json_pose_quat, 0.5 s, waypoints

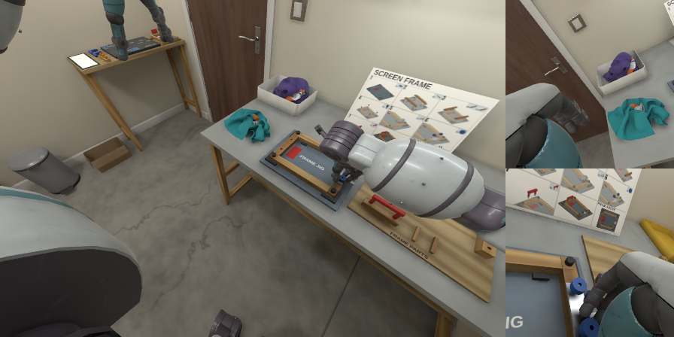R 690 -84 66, 0 0 -100, 66 -75 0, 27, tips 21 35 153, 34 83 155, 9 82 155. L 541 517 445, 0 0 -100, -100 0 0, 119, tips 21 13 152, 30 -130 154, 6 -130 154. Base. Camera 198 35 600, 55 29 -78, 46 -89 0
{"right": {"position": [0.690, -0.084, 0.066], "rotation": [0.001, -0.936, -0.353, -0.001], "gripper": 0.027, "thumb": [0.021, 0.035, 0.153], "index": [0.034, 0.083, 0.155], "middle": [0.009, 0.082, 0.155]}, "left": {"position": [0.541, 0.517, 0.445], "rotation": [0.000, -0.707, 0.707, 0.000], "gripper": 0.119, "thumb": [0.021, 0.013, 0.152], "index": [0.030, -0.130, 0.154], "middle": [0.006, -0.130, 0.154]}, "base": [0.000, 0.000, 0.000]}

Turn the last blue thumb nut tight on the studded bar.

{"right": {"position": [0.688, -0.086, 0.066], "rotation": [-0.002, -0.741, -0.672, 0.000], "gripper": 0.026, "thumb": [0.021, 0.034, 0.153], "index": [0.034, 0.081, 0.154], "middle": [0.009, 0.082, 0.154]}, "left": {"position": [0.541, 0.517, 0.446]}, "base": [0.000, 0.000, -0.001]}
